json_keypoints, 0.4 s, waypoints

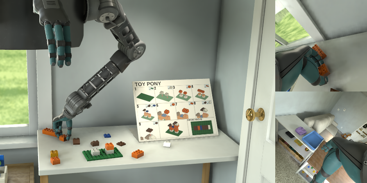R 632 -72 1355, 0 0 -100, 100 0 0, 96, tips 15 -12 123, 21 106 124, 4 106 125, -13 107 122. L -246 156 800, 1 0 -100, 89 46 1, 39, tips 15 -19 124, 23 -74 125, 7 -73 125, -10 -40 66. Base. Camera 1579 -300 1535, -88 40 -26, 41 91 3
{"right": {"points": [632.0, -72.4, 1475.0, 573.9, -72.4, 1355.1, 689.9, -72.4, 1355.0], "thumb": [14.9, -12.0, 123.1], "index": [21.1, 105.6, 124.2], "middle": [3.9, 106.3, 125.3], "ring": [-12.5, 106.7, 121.6]}, "left": {"points": [-247.3, 155.9, 920.2, -220.3, 169.8, 800.5, -272.4, 142.7, 800.0], "thumb": [15.4, -19.3, 124.3], "index": [23.2, -73.5, 125.1], "middle": [6.7, -72.8, 125.2], "ring": [-9.8, -40.2, 65.8]}, "base": [0.0, 0.0, 0.000]}

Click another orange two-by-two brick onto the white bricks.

{"right": {"points": [632.0, -72.2, 1475.1, 573.9, -72.2, 1355.1, 689.9, -72.1, 1355.0]}, "left": {"points": [-247.3, 156.3, 918.8, -226.1, 167.3, 799.0, -266.8, 146.1, 798.6], "thumb": [15.5, -25.7, 124.4], "index": [23.2, -66.8, 125.1], "middle": [6.7, -64.5, 125.2], "ring": [-9.8, -40.2, 65.9]}, "base": [0.1, 0.0, 0.000]}
